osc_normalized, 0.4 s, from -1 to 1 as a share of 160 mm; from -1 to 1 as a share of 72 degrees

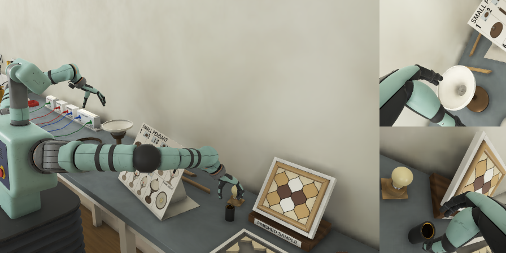R 583 -542 101, 0 1 -100, 76 -64 0, 56, tips 13 5 104, 18 74 106, 4 74 105. L 481 280 317, 1 0 -100, -91 42 -1, 81, tips 13 11 103, 18 -89 104, 3 -90 105. Base. Camera -376 -1302 845, 65 67 -35, 72 -70 0

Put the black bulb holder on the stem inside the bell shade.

[-0.005, -0.028, -0.213, -0.005, -0.004, 0.000, -0.39, 0.000, 0.000, 0.000, 0.000, 0.000, 0.000, 0.000, 0.000, 0.000, 0.000, 0.000, 0.000, 0.000, 0.000, 0.000, -1.00, 0.000, 0.000, 0.000, 0.000, 0.000, 0.000, 0.000, 0.000, 0.000, 0.000, 0.000, 0.000]
